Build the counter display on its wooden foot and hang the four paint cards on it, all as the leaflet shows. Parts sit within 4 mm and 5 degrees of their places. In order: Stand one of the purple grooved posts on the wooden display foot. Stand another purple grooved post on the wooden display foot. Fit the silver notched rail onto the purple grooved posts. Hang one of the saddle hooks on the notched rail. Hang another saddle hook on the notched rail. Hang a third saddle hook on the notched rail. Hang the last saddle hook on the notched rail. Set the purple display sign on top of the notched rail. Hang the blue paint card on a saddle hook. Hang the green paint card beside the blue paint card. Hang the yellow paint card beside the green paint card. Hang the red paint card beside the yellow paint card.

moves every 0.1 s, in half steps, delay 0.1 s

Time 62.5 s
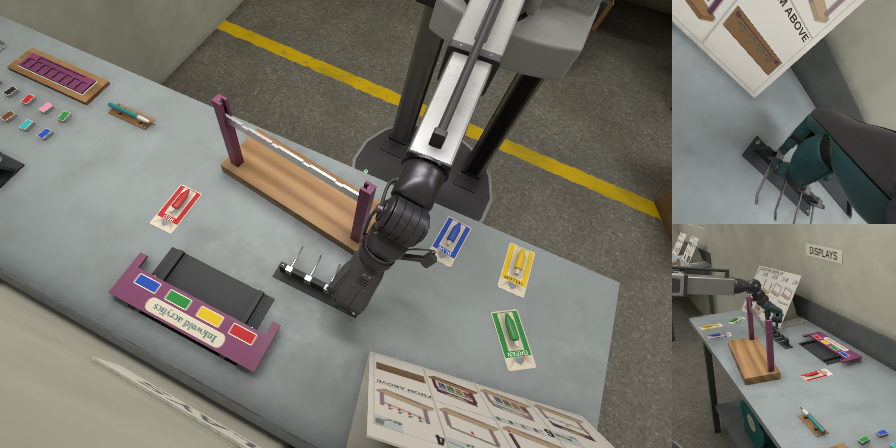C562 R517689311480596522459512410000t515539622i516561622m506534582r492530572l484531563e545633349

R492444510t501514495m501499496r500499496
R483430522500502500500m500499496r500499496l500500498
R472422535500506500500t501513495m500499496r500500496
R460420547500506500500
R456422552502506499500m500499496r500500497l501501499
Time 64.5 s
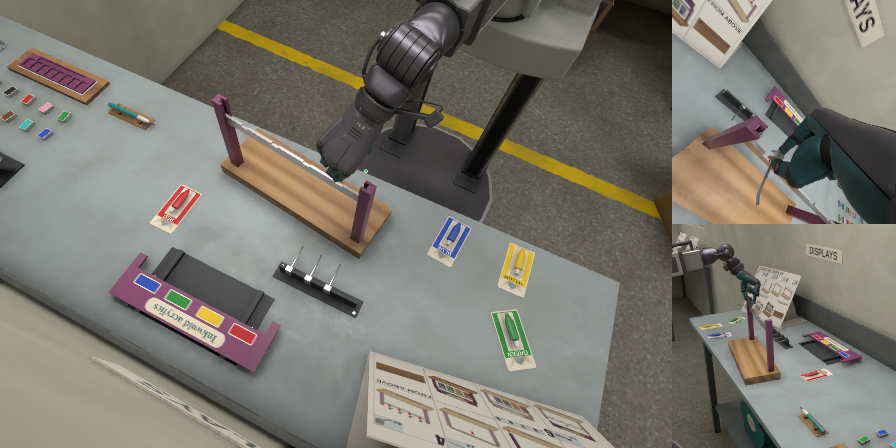C562 R511645354484596524446512417000t515539622i516561622m507533571r492529565l484531556e544596388

Rt502514494m500500499
hold
hold
R499504498501502502500
R499508498502504503500
R501510497503504505500
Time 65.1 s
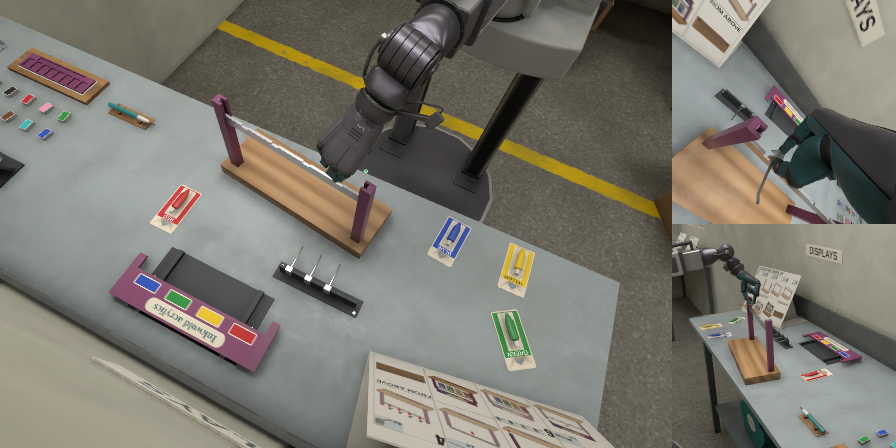C562 R511646354483595525445512417000t515540622i516562622m507533570r492529565l484531556e545597388

R501510497
R499512498501502502500
R498512501
R498510501
R497510499
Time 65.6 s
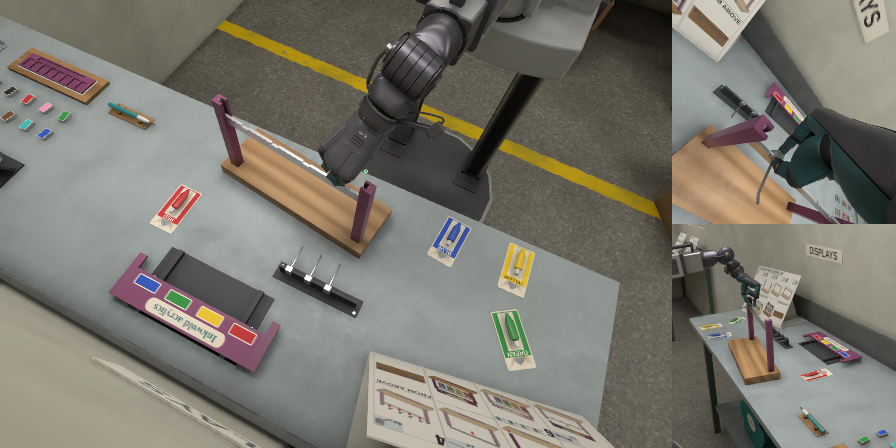C562 R511649354481595526443512419000t515540622i516562622m507533570r492529565l484531556e546599387

R497512499
R497512499
R497510499
R500510500
R500512500
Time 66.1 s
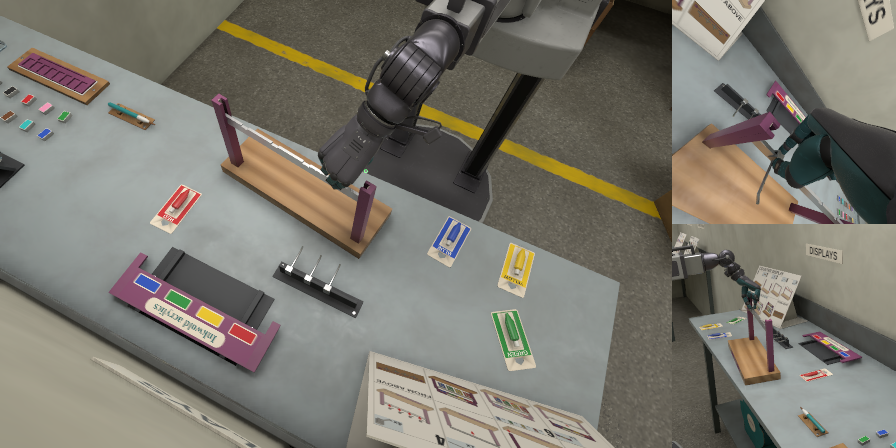C562 R511651354481595526443511419000t515540622i516562622m507533570r492529565l484531556e546602387

R500512500
R497508499
R497504499
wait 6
Rt502507497i501496499r500500499
Rt500501500i500499500r500500501l501500500
Rt500499500i500501500r499500500l499500500
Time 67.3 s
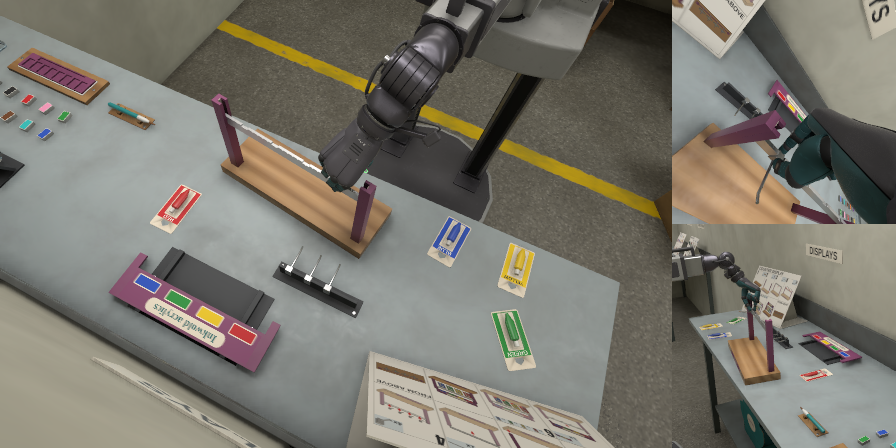C562 R511653354481595526443511419000t515540622i516562622m507533570r492529565l484531556e546603387

Rr500500499l499500500
Rt500499500i500501500r500500499l500500501
Ri500501500l501500500
Rt500495500i499505501m500500501r500500501l501500501
Rt500489500i499508501m500502505r500500505l500499505
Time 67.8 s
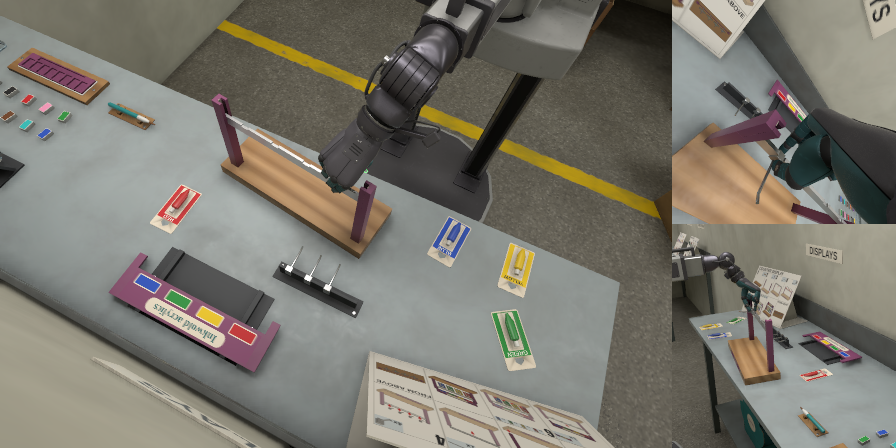C562 R511653354481595526443512419000t514538622i516564622m507533570r492529565l483531556e546603387

Rt501488500i500508501m500502510r500499506l499500509
Ri500504500m500500509r499502508l499500506
Ri500500499m500502509r499502506l499502506
Ri500498500m499502507r499502505l500502506
Rm500501503r500501504l500502506
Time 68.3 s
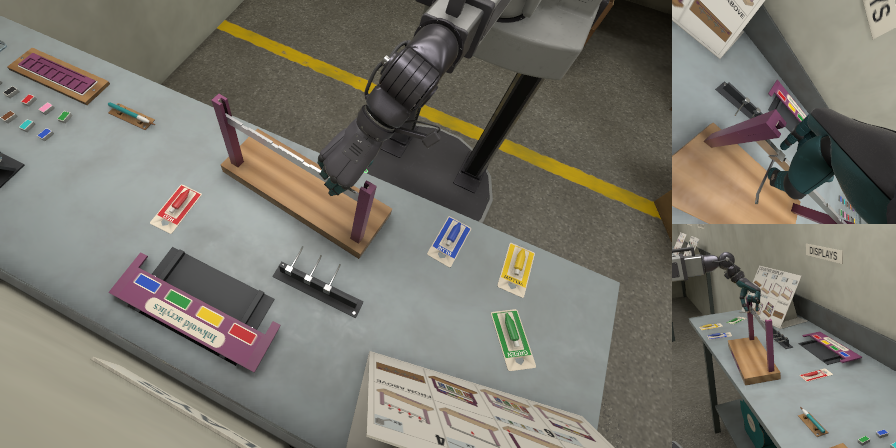C562 R511653354481595526443512419012t515525622i515572623m507534581r492530574l482531565e546603387

Rm500501503l500501502
R499490498m500501502l500500502
R499470498
R492458491501498502500
R479454473502496503500
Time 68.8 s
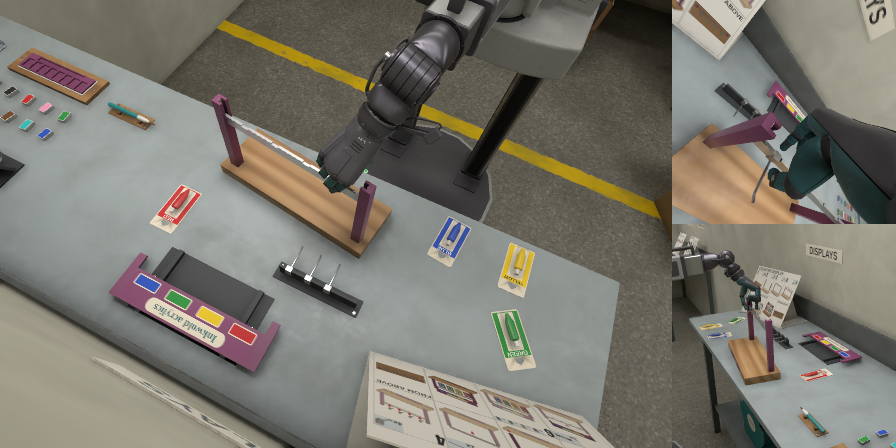C562 R511650354481595526443511418013t515525622i515570623m506536587r492531578l482532570e546601387

R468474450503494505500t500504500i500496500
R463514431506492506500t500504499i500493499m500500499r500500499
R468546423505492509500t500508498i501489498m500499497r500499497l501500498
R482566427505490509500t500502500i500499500m500500501r499500500l500500501
R498576434505490509500t500501500i500501500m500500501r499500500l500500501
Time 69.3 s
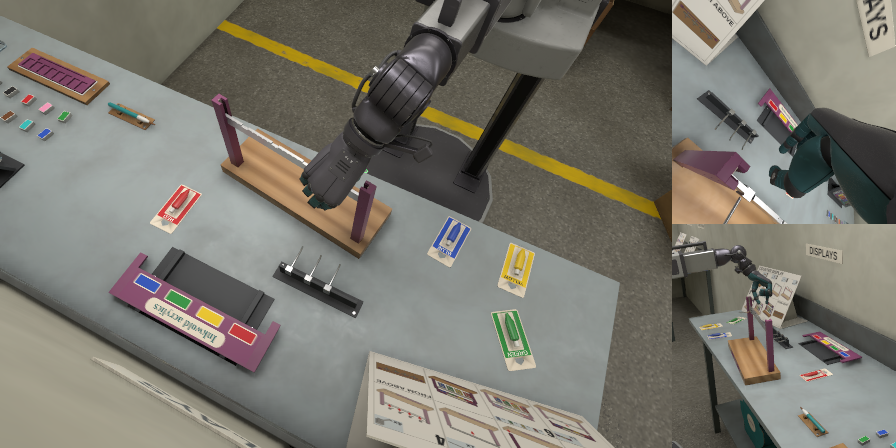C562 R503650338474592529448512415003t515531621i516561622m506536585r492531577l482532569e539603369

R509582441503490510500t500504499i500497500m500499498r500500497l501500499
R516586444503490510500t500499500i500503500m500500501r500501500l501501501
R518586448502490508500t500501500i500502500m500500501l501501501
R517580450502490508500t500497501i500504500r500500501
R514570457501492506500l500500501
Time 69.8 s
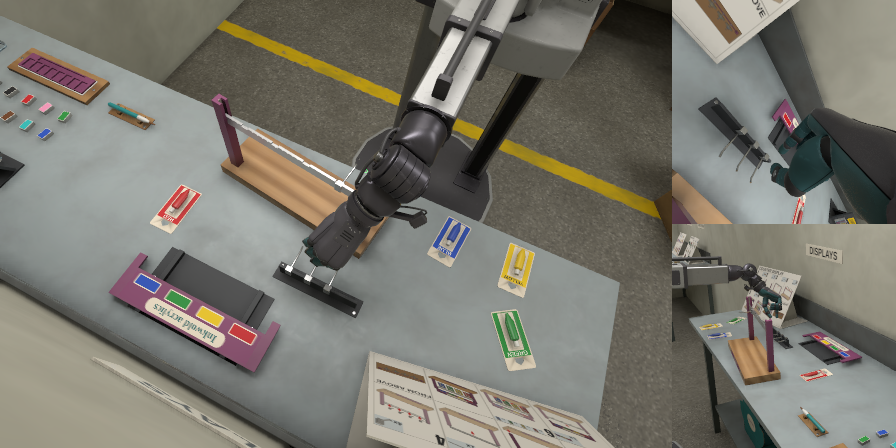C562 R505670324465589531454512412004t515531621i516565623m506536586r491532578l482532570e543620357

R510556466500494504500t500498501i499500500
R507540477500496504500i500501501
R503524486
R501512495500498500500
hold
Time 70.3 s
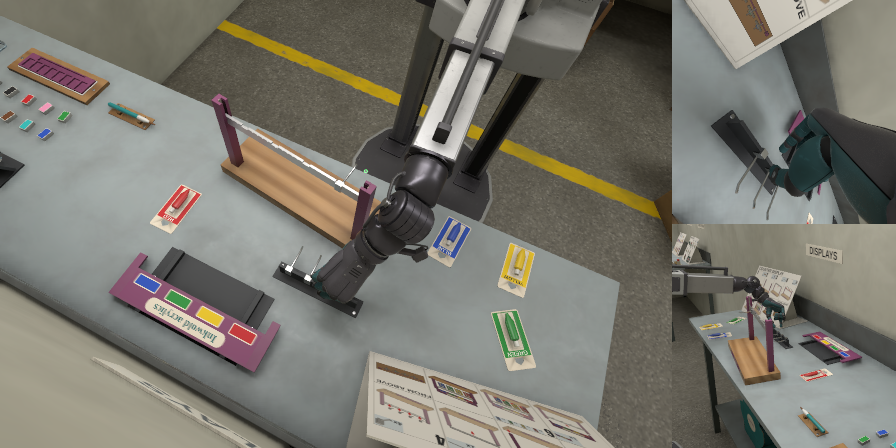C562 R507684315459586530458512410007t515529622i516567623m506536587r491531578l481532571e546633349

hold
hold
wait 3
R498514501
R498530501i500499500
R497534499
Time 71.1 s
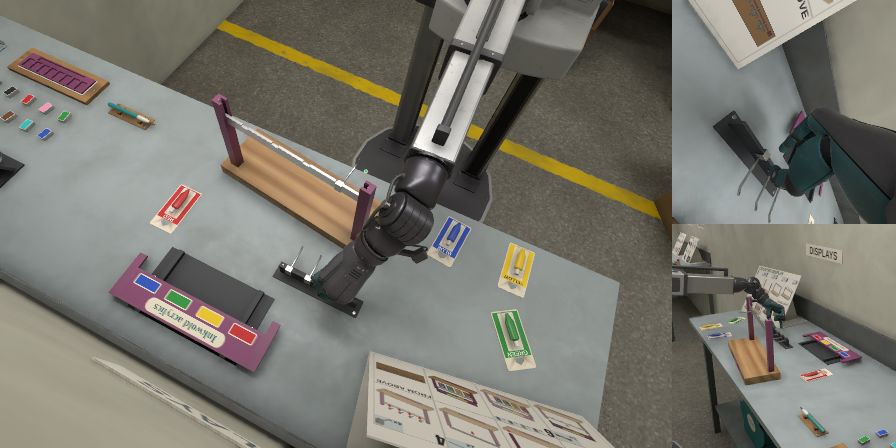C562 R508686315459586530458512410007t515529622i516567623m506536587r491531578l481532571e546635349

R497528499
R498516501
hold
R500500500
Rt500502500i500498500
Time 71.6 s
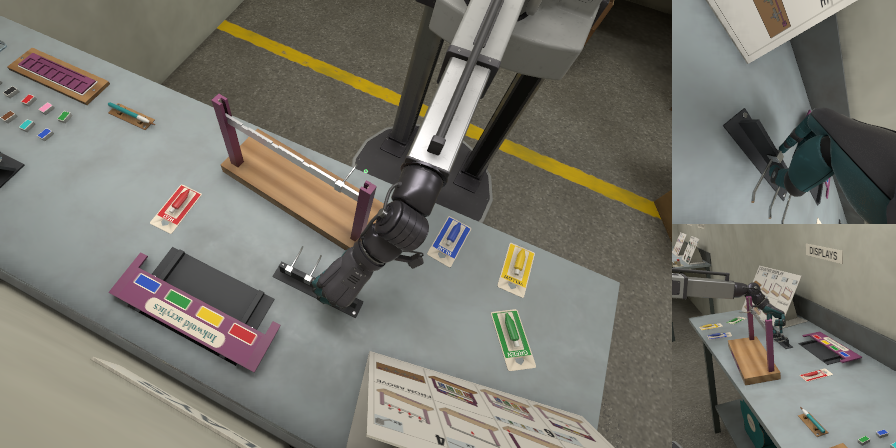C562 R507691315459586530458512410007t515529622i516566623m506536587r491531578l481532571e546638349

Rt500506500i500495499
hold
Rt500505500
Rt500504500i499506501
Rt500504500
Rt500505500
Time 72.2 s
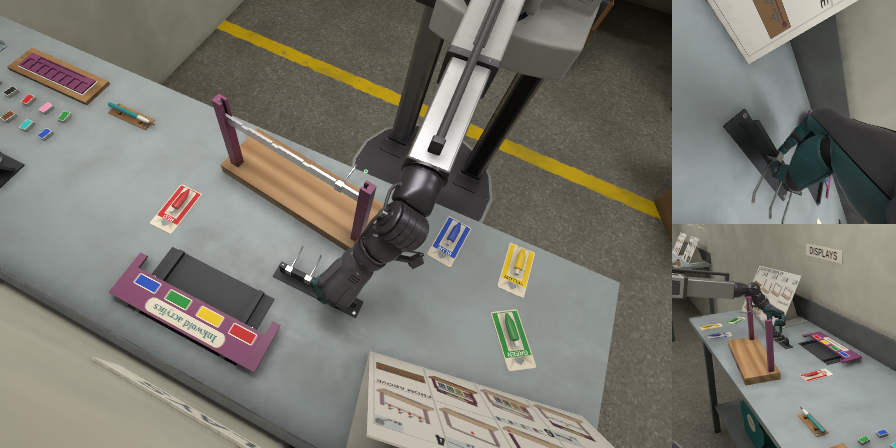C562 R507691315459586530458512410000t515536622i516563622m506536587r491531578l481532571e546638349

Rt500505500
Rt500502499i500497500
Rt500506497i501492499m500500498r500500498l501500499
Rt501511495i502488498m500498496r500499496l502499496
Rt501512495i502489498m500498496r500499496
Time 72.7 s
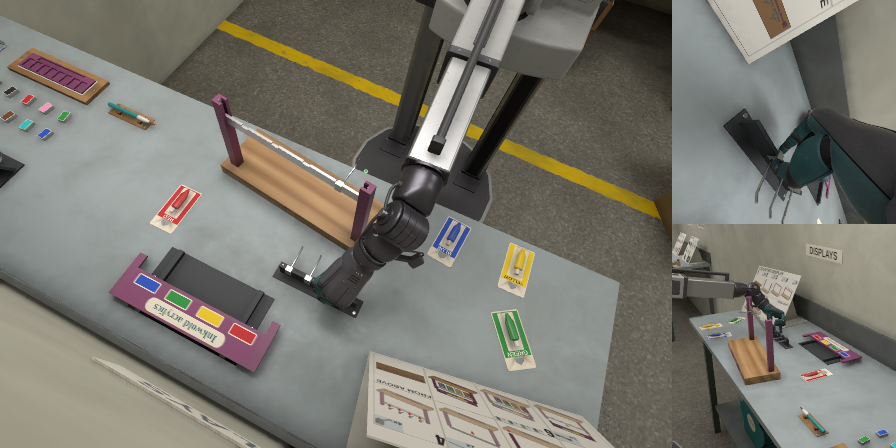C562 R508691315459586530458512410000t515539622i516563622m506536586r491531578l482532570e546638349

R497498499t501513495i502489497m500498496r500499496l502499496
R499484498t501513495m500498496r500499496l502499496
R500468500m500498496r500499496l501499496
R497456502i501490498m500498496r500499496l501499496
R494448506m500499496r500499496l501500497
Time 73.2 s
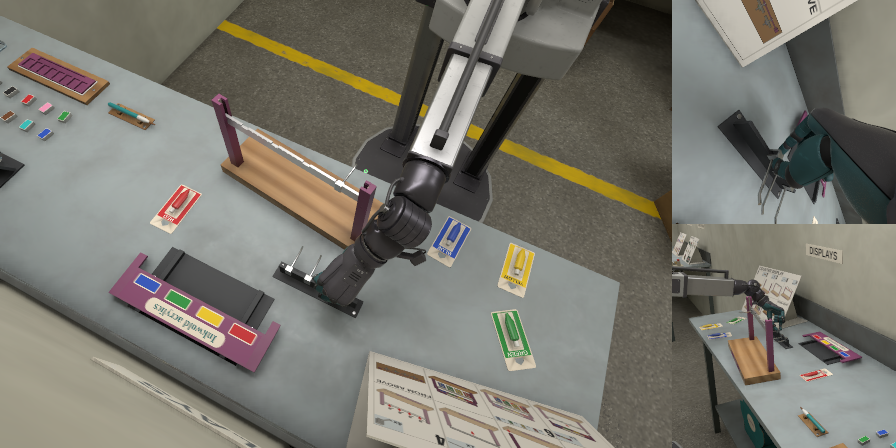C562 R508687315459586530458512410000t516540622i516562622m506534582r492530572l483530563e546635349

R486434515500502500500m501499496r500499496l501500497
R476422530502504499500m501499496r500499496
R467416546502506499500m500499496r500499496l500501498
R461416556503506501500
R461416556501506502500m500499496r500500497l500501499
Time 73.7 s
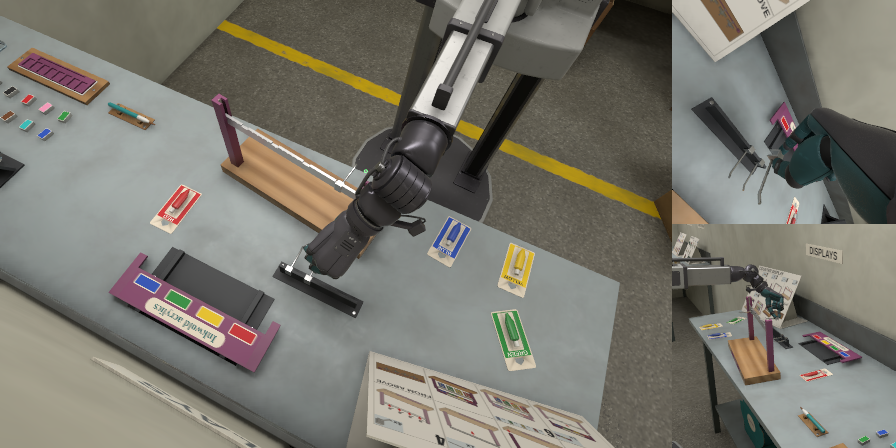C562 R501664325461586532455512411000t515540622i516562622m506533577r492528567l483531558e541615358

R461416556501506502500m501499496r500500497
R467422562502506499500
R475430571502506499500m500499496r500501498
R486446585501508502500
R496466595501508502500
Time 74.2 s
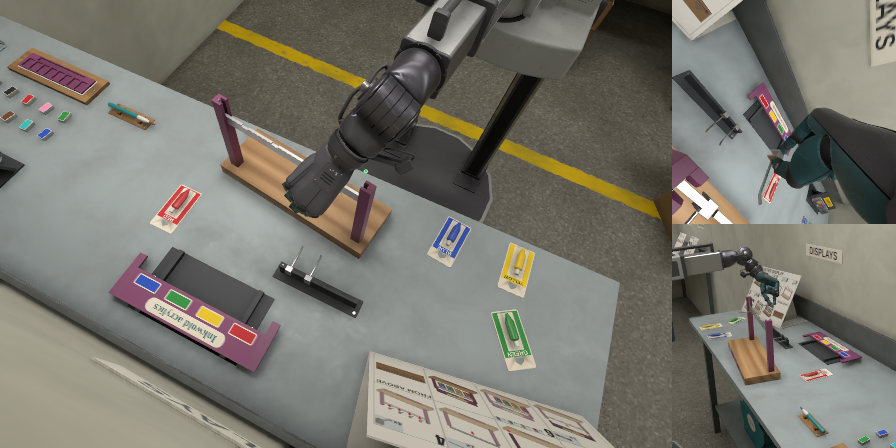C562 R494645342462586534451512414000t515540622i516562622m507532572r492528565l483531557e536601369

R502488592500506500500m500500498r500500498
R503506580500506500500
R501512560
R500514539502504499500
R498510520
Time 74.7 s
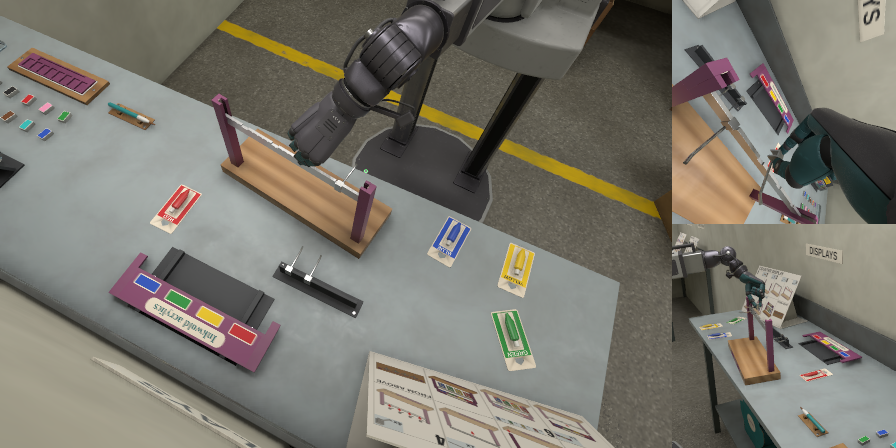C562 R495644363463586535447511416000t515540622i516562622m507532570r492529564l483531557e539598390

hold
R499500498
hold
hold
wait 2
R500502500497500502500
